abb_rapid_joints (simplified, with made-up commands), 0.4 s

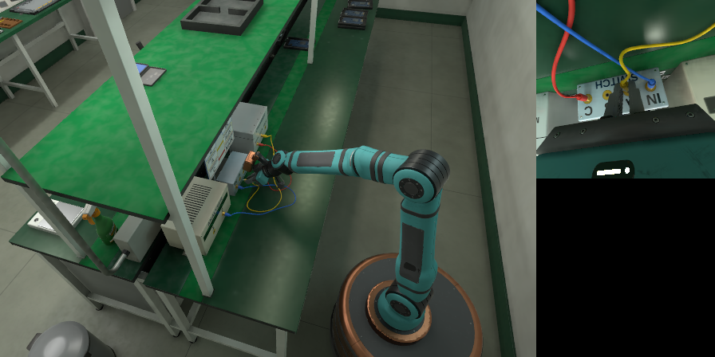R joints 48 9 114 54 21 -69, 623 -530 48, 66 -29 -69, 41 91 0, 12. Camera 628 471 1177, -6 -66 -75, -99 12 -3
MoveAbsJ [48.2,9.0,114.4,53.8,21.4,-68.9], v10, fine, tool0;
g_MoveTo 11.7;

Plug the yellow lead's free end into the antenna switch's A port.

MoveAbsJ [47.6,10.4,112.6,52.8,21.1,-67.5], v40, fine, tool0;
g_MoveTo 0.1;
